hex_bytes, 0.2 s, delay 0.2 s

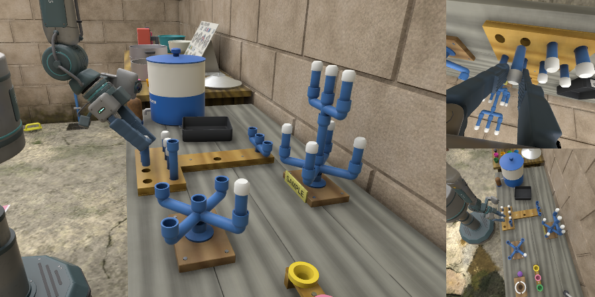R -178 301 734, 66 75 3, -5 0 100, 22. Camera 401, 1 40 92, 100 -2 0

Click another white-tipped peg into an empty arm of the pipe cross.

71969B7BE8377FF847FFE
